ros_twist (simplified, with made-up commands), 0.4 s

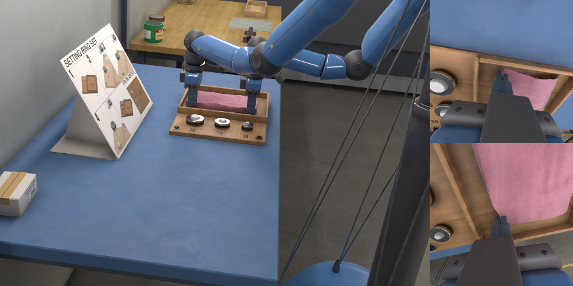R 492 40 40, 7 -8 -99, 64 -76 10, 2. L 644 175 41, 7 -8 -99, 64 -76 10, 3. Base. Camera -608 1342 722, 62 -65 -44, -69 -72 8

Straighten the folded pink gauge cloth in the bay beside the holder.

right_twist: {linear: {x: 0.034, y: -0.039, z: 0.123}, angular: {x: -0.08, y: -0.07, z: -0.02}}
right_gripper: {position: 0.003}
left_twist: {linear: {x: 0.040, y: -0.048, z: 0.118}, angular: {x: -0.15, y: -0.12, z: -0.02}}
left_gripper: {position: 0.004}
cmd_vel: {linear: {x: 0.000, y: 0.000}, angular: {z: 0.000}}
